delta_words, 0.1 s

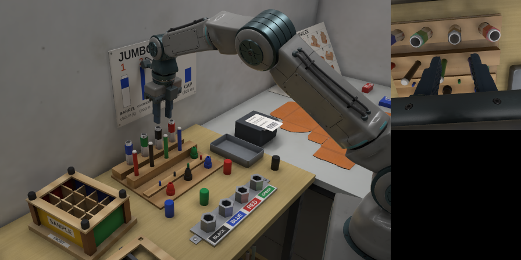R -100 504 977, -7 100 6, 66 0 75, 38. Camera 652, 0 49 87, 100 0 0

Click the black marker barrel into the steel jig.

R left 11 down 7 away 4 tipaway 0
